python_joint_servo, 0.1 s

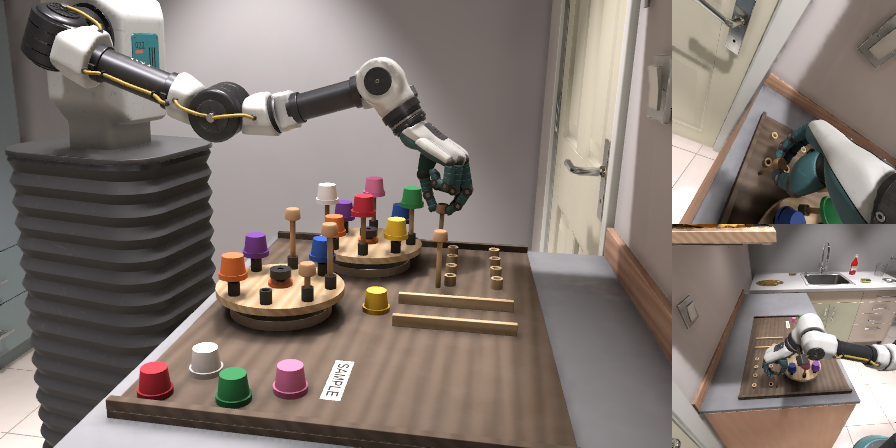R joints 63 -12 44 -12 -69 9, 726 -109 93, 0 0 -100, 100 0 0, 14, tips 15 32 124, 23 61 125, 7 61 125, -10 40 66, -21 39 59. Torso joints 365. Base. Camera 957 -1166 350, -35 90 -26, 93 37 0
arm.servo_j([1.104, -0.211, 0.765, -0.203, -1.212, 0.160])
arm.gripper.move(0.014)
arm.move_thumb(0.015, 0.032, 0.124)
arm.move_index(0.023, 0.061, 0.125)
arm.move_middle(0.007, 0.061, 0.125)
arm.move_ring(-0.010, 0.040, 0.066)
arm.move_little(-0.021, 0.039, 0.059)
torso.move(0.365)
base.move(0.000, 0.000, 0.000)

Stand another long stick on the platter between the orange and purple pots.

arm.gripper.move(0.000)
arm.move_thumb(0.016, 0.041, 0.122)
arm.move_index(0.023, 0.057, 0.125)
arm.move_middle(0.006, 0.058, 0.125)
arm.move_ring(-0.010, 0.040, 0.063)
arm.move_little(-0.020, 0.039, 0.056)
